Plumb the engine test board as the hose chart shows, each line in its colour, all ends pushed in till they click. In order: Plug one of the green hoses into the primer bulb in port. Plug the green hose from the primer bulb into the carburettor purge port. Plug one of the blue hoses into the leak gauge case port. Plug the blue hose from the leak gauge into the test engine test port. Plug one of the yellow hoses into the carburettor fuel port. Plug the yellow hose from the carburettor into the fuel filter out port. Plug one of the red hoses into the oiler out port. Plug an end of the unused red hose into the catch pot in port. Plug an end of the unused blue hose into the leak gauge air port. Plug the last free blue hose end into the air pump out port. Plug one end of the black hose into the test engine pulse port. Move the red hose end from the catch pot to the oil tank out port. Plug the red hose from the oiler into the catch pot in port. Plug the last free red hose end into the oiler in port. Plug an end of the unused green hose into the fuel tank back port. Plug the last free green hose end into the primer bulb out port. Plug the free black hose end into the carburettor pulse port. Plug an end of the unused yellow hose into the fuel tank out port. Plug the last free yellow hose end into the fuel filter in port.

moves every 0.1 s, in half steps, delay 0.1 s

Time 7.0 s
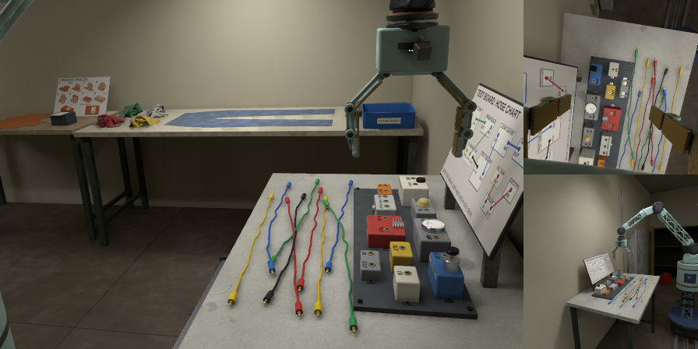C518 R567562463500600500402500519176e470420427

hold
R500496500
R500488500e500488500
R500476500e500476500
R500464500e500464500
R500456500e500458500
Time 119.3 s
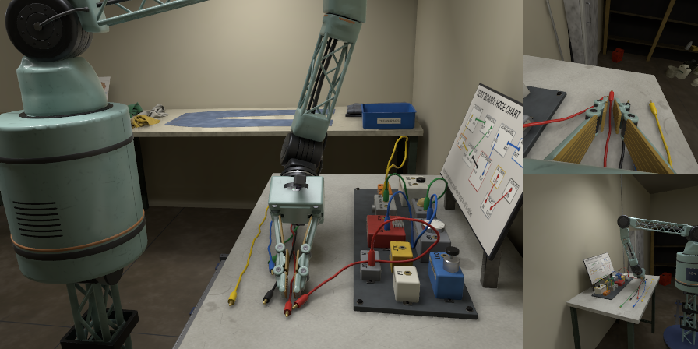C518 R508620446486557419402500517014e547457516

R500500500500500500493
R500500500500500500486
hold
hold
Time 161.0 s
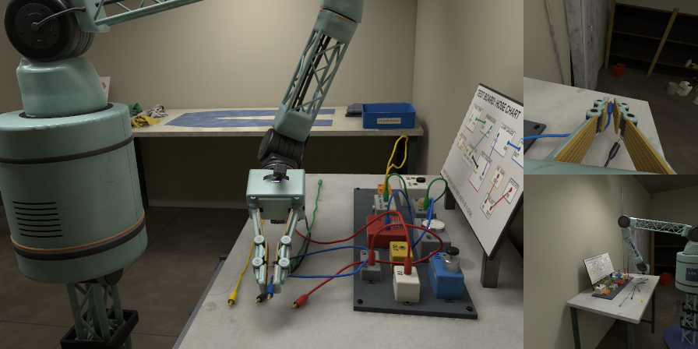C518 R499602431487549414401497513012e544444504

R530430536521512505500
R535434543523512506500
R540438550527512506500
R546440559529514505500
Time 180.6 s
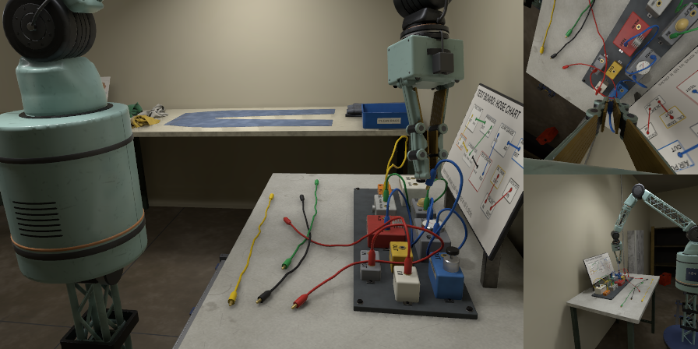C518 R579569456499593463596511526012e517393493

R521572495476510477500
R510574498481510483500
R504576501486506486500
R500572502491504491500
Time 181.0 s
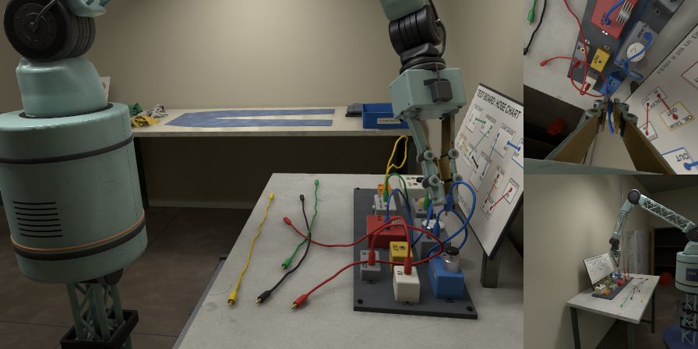C518 R584582454506586450599502516012e526406499

R498564502
R498554502498500498500
R500542502
R498534500
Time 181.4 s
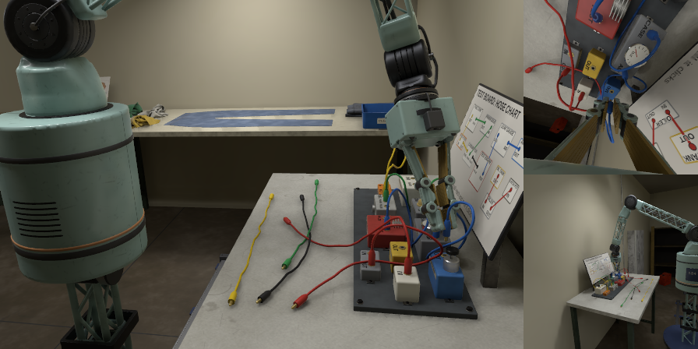C518 R584595454508584447599500514012e532416500

R498526500
R498524500
R500522500
R500516500
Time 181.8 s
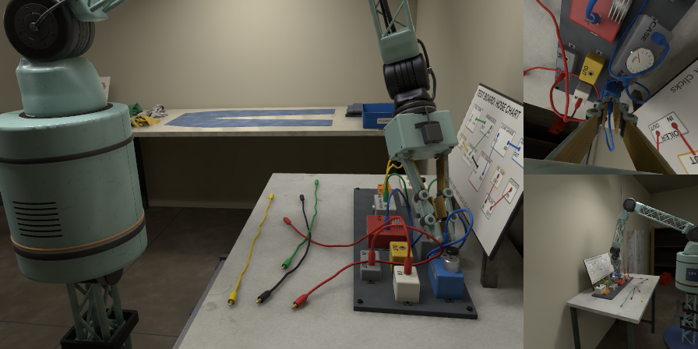C518 R584600454508584447599500515012e534420500

hold
hold
hold
R500514500
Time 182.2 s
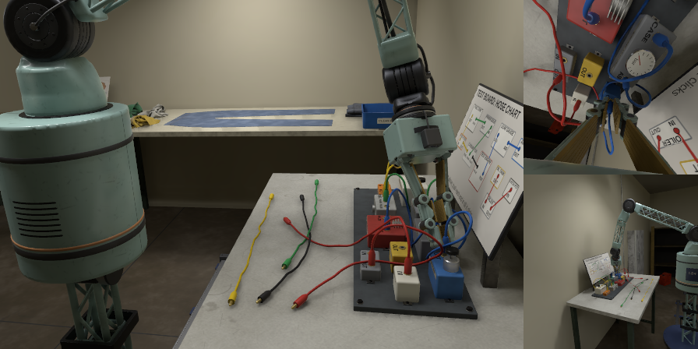C518 R584601454509584446599499515012e534420501

R500522500
R500520500
hold
hold
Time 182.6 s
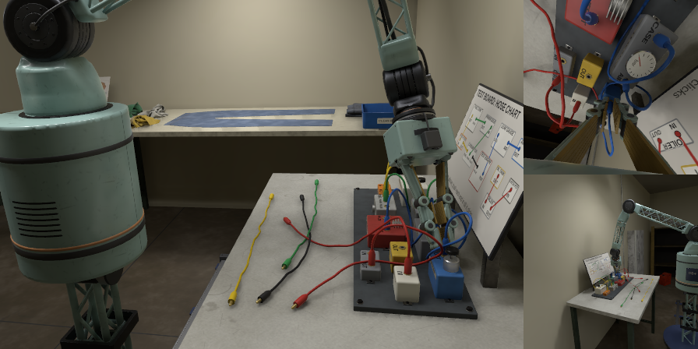C518 R584603455508583445599500514012e535422501

R500516498
R500518498
hold
hold
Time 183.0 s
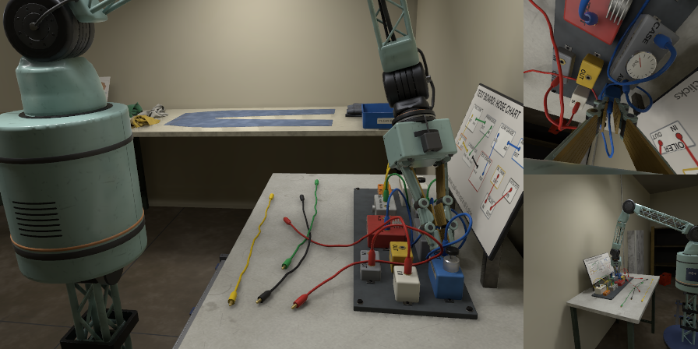C518 R584603454508584446599500514012e536422501

R500506500
R498496500
R498494500
hold
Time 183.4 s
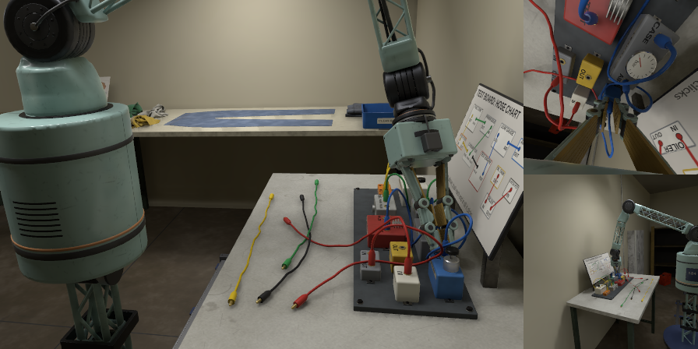C518 R584603454508584447599500515012e535421500

hold
R500496500
R500498500498500500510
R500498500500500500506
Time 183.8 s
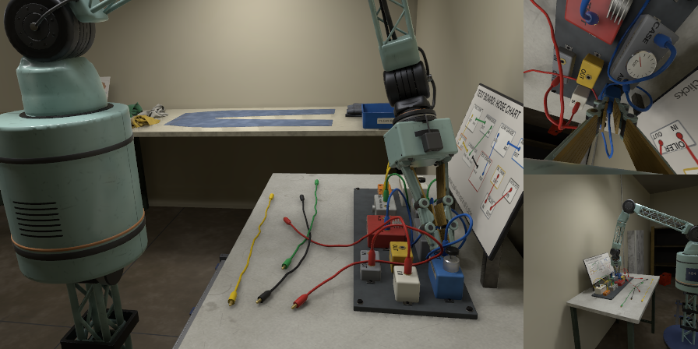C518 R584603454508585447599500514012e535422500

hold
hold
hold
R498496502
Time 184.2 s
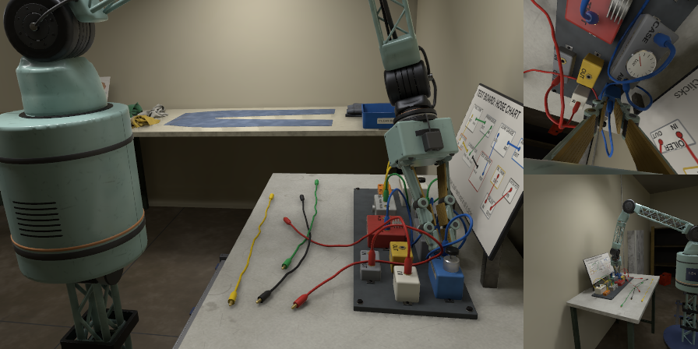C518 R584603454508585447599500515018e535421500

R498494502500500500481
R500494500
hold
hold
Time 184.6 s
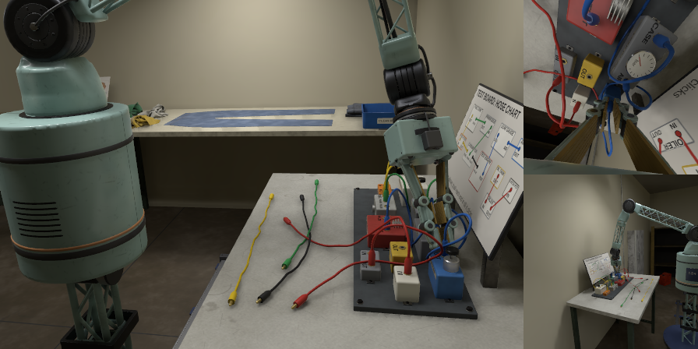C518 R584602454508585447599500515012e535421500

hold
R500504500
R500510500
R500512500
hold
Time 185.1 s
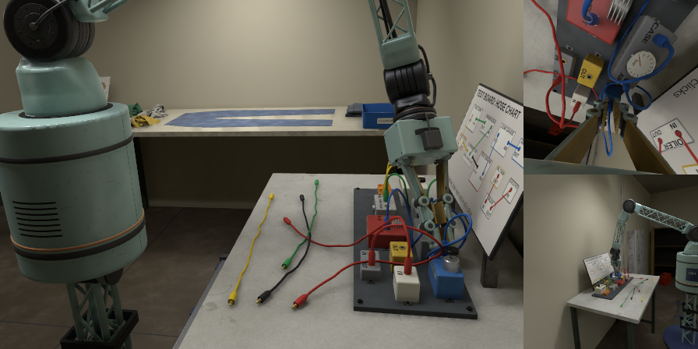C518 R584602454508584447599500514012e535421501

hold
R500506498502498500500
R500502498502498500511
R500500498
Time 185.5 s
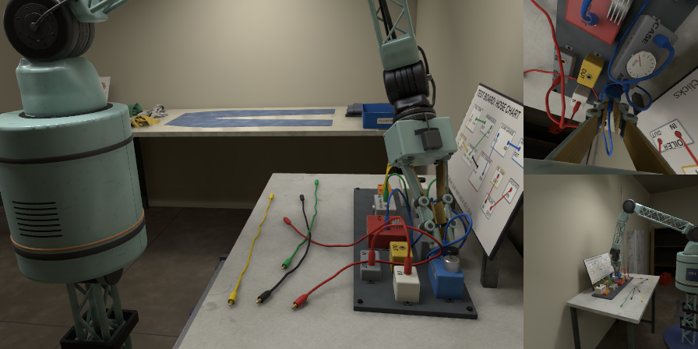C518 R584602454508584446599500515012e535421500

hold
hold
R500498502
R499492506
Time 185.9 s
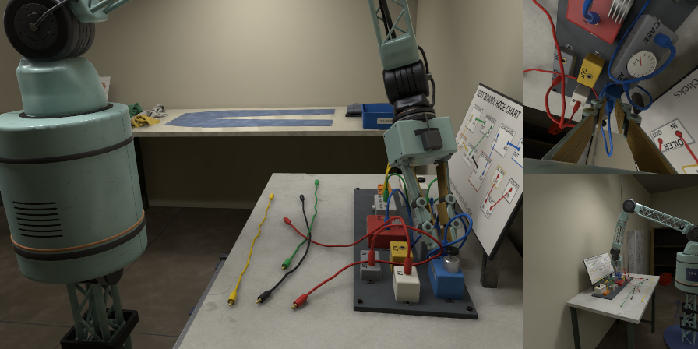C518 R584602454508584447599500515023e535421500

R498482512
R496464523
R495446531
R492426542
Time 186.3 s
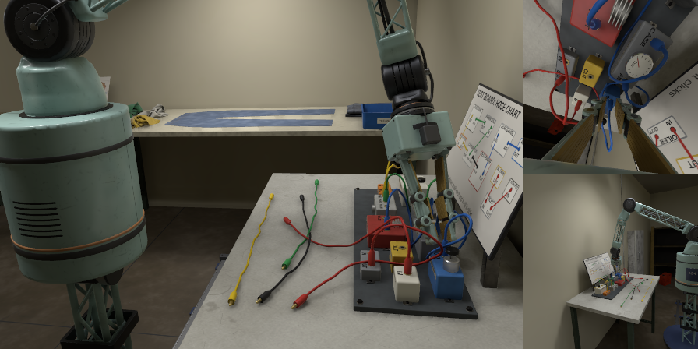C518 R583597458509584447599499516023e532415503

R489412546
R486402539501496508500
R486402525503492516500
R483420509506486523500
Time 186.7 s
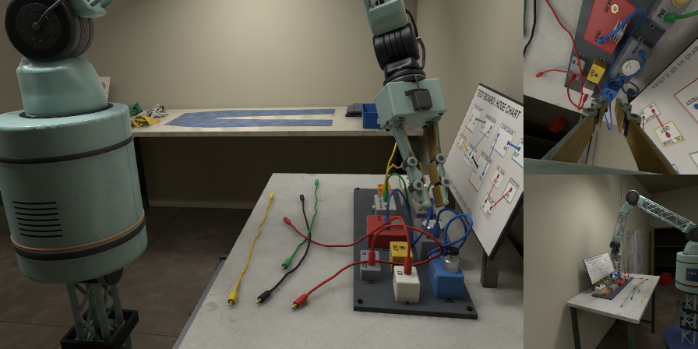C518 R581579466509585448598501518023e522399508

R478440500507480529508
R468460491507478533500
R460476488507476533516
R453490485507476533500
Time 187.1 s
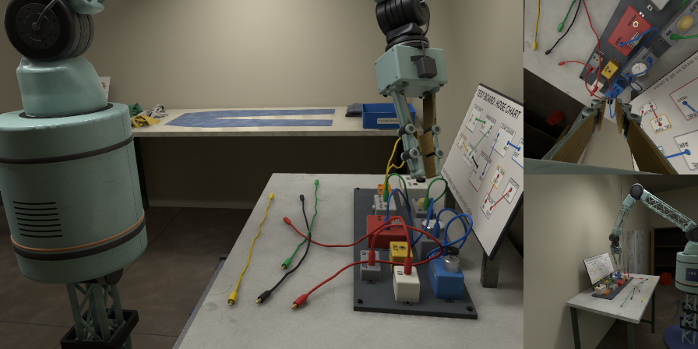C518 R576567466500588452593518533029e516391505

R451500484509476533512
R451506484509478533500
R451510484507476533505
R453514485507476533500
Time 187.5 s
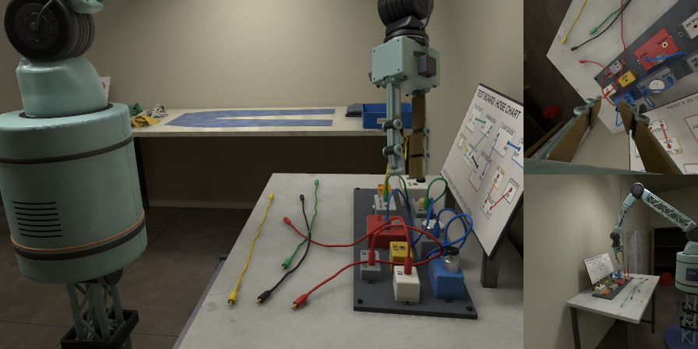C518 R566567463489589456579535550050e515390501

R453514485507476533500
R453516485507476533500
R451516486507476533500
R451516488507478533500
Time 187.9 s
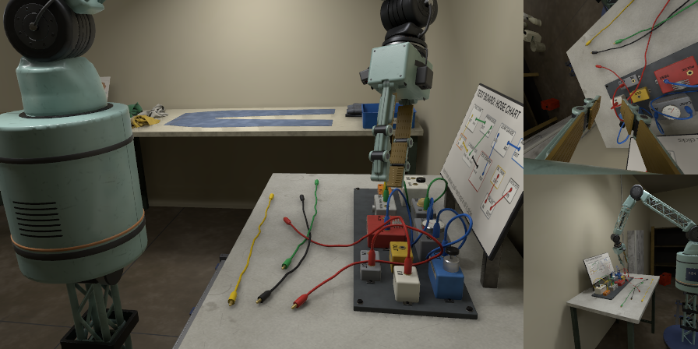C518 R556570460477588458559547566052e518394498

R451514488507478531500
R453514487507476531500
R453516487507476531500
R453516487507476533500
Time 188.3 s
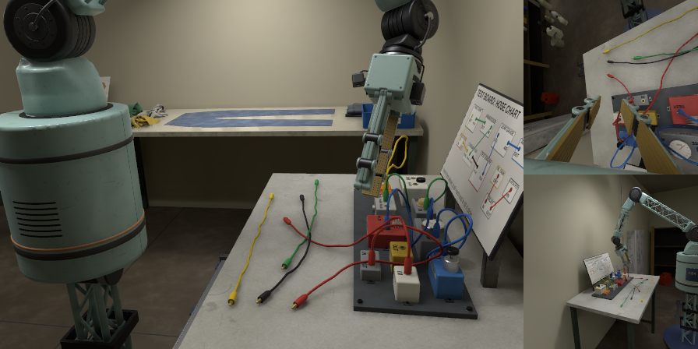C518 R546573457465584458535554577052e521398496

R451516488507476533500
R451516488507476531500
R451516488507476531500
R451516488507476531500
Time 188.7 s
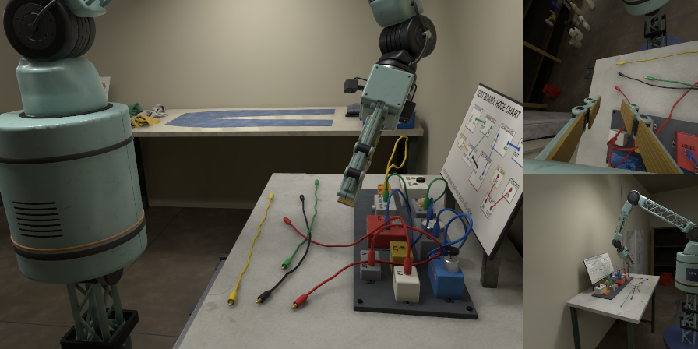C518 R536576455455577455509554584052e525404495

R451516488507476531500
R451516488505476532500
R452514489505476532500
R452518489507476531500
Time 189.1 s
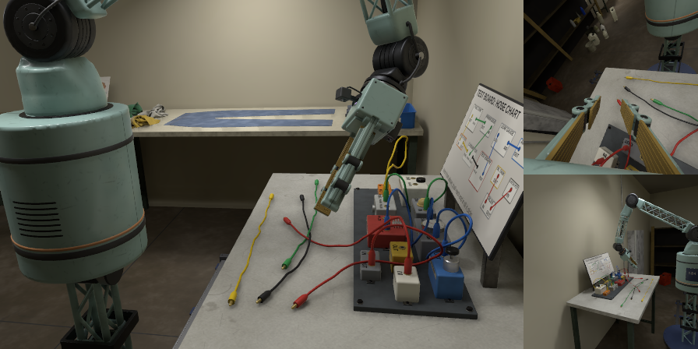C518 R526579452447569451482548586052e530411496

R454516489507474531500
R449518488507474531500
R452518489507476531500
R454522489507476531500
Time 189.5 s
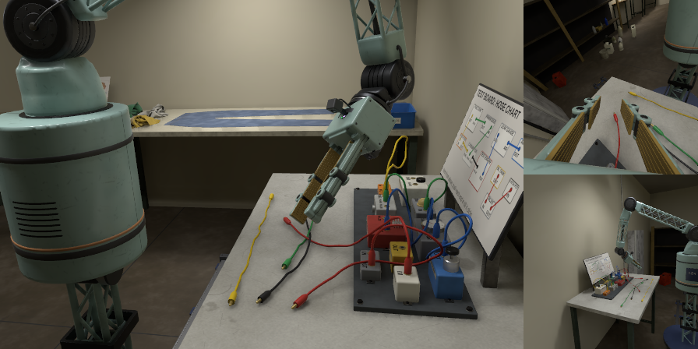C518 R516583450443560444457536583052e534419498

R456528491507474531500
R456532493505474530500
R460534492505476530500
R462540492507476529500
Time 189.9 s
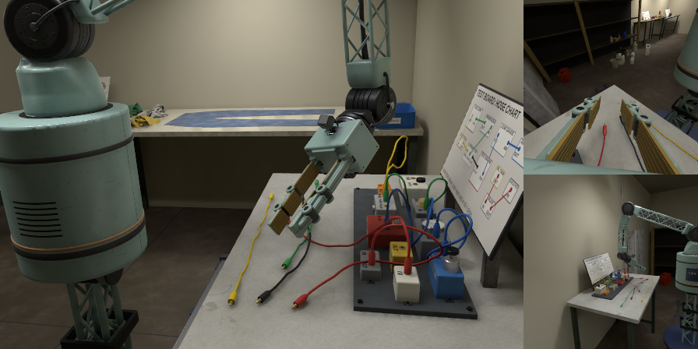C518 R506589448442550436437520575052e540431502

R465546494509476529500
R469552495506480523500
R473558494505484517500
R477558494504492510500
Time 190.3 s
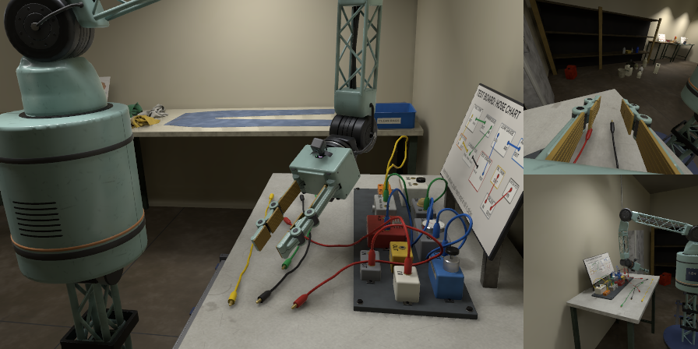C518 R499599447443542430424503565052e545447506

R481554495501496504500
R489540498
R494528499
R496514499
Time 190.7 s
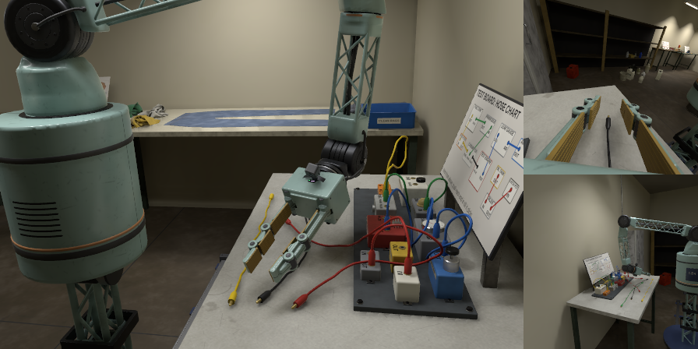C518 R496609446443540428422500562052e548457506

hold
hold
hold
hold
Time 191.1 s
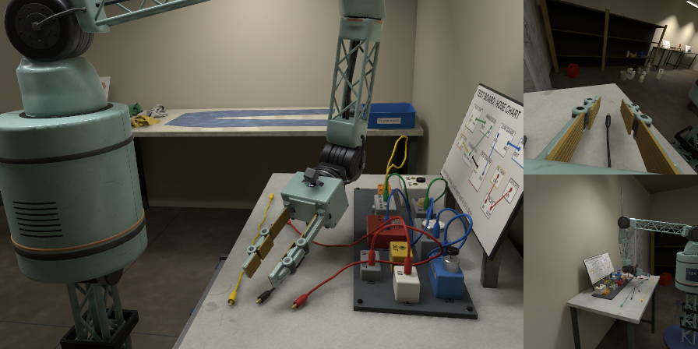C518 R496610446443541428422500562052e548457506

R502506502502500500470
R503514504502498500500
R503528506500496500500
R503536506500494500500
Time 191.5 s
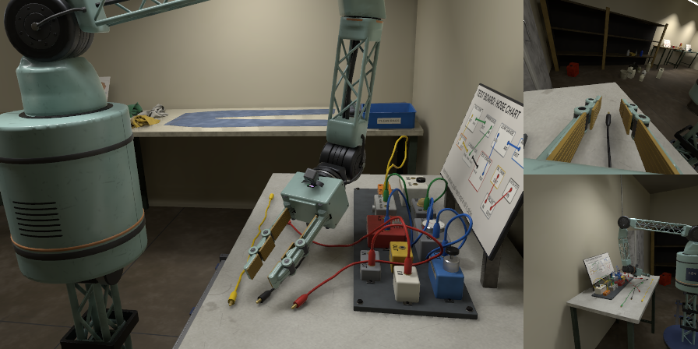C518 R496612446444542428421500562033e548460507

R503536506
R503530504
R502522502
R500516500
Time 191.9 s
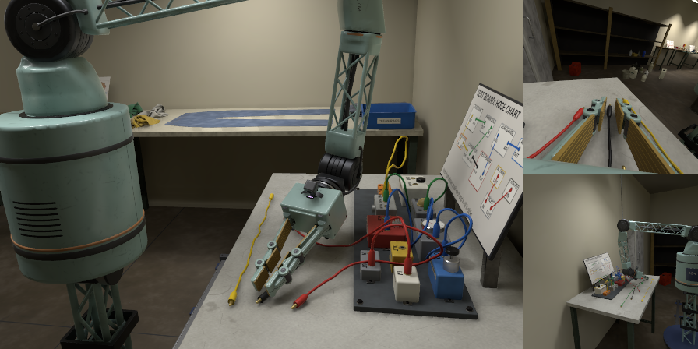C518 R497619447445541427420500560022e549467509

R498508500
hold
R500500500
R502500500500500500478
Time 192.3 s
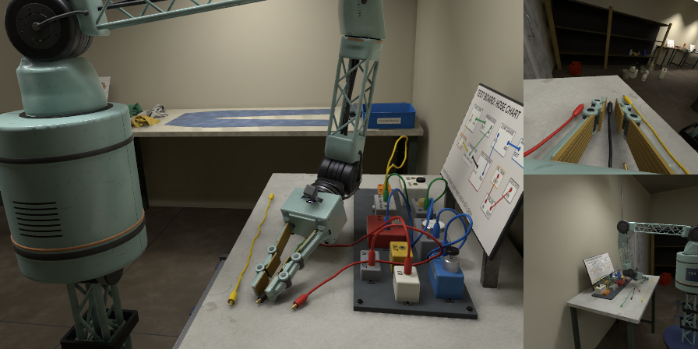C518 R496620447446541427420500560022e550467509

hold
R500500500
hold
hold
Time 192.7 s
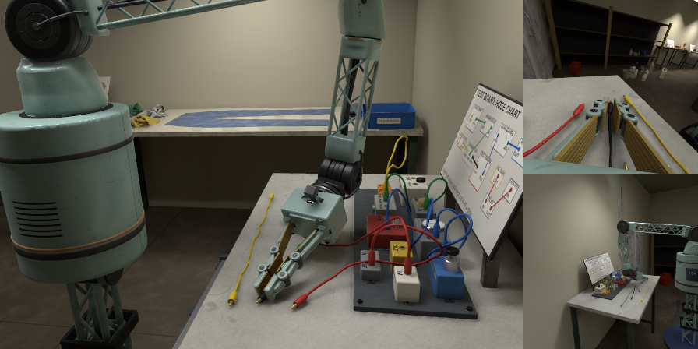C518 R497620447445541427420500560012e550467509

hold
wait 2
R500492500
R500478500
R500458502499502496500
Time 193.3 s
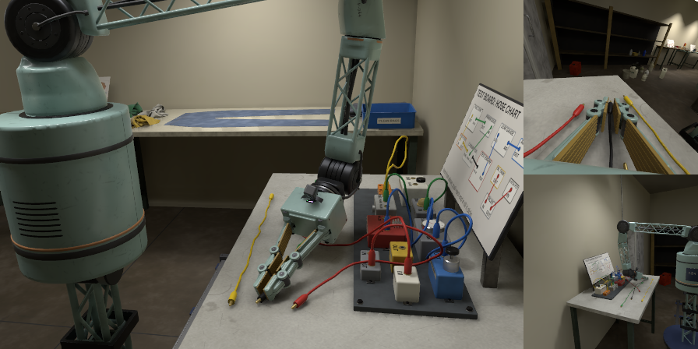C518 R497619447446541427420500560012e549465509

R500440502499506492500
R505428507494516487500
R510426513491524481500
R515432520488530478500
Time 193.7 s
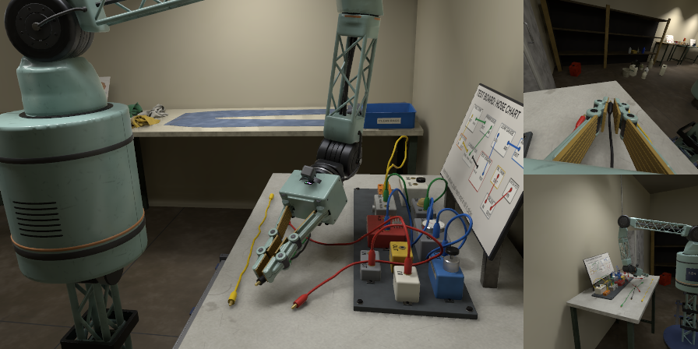C518 R497607448445545429424508564012e545448507

R518438523486532478500
R521446529486532478500
R526452534488532476500
R529456540488530476500
